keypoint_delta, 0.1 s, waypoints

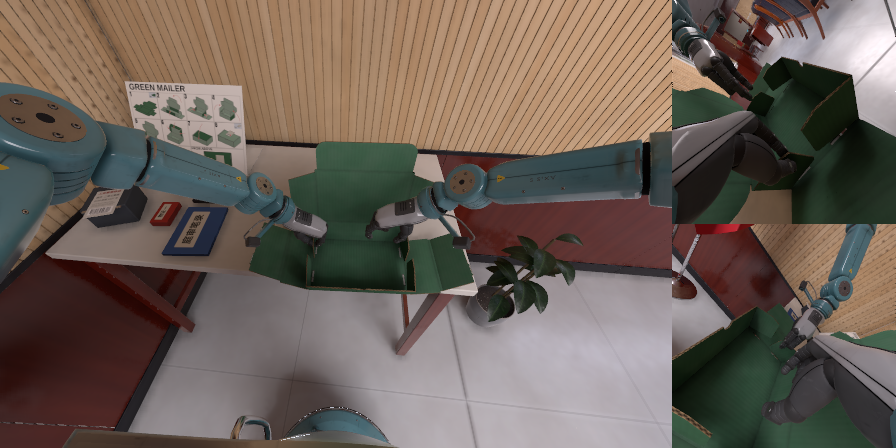R 115 461 362, -7 98 19, -99 -9 11, 32, tips 15 15 125, 15 80 126, 6 43 74. L -58 522 390, 1 98 21, -100 0 5, 0, tips 15 -41 123, 17 -52 125, 6 -45 63. Base. Head 3 49. Camera 1358, 0 75 66, 100 0 0

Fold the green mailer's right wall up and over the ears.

R576492484484498515492494509t500503500i500494500m500500499 L500503498501499501501499501t505475487i505525486m500500500 B500500500 E500496
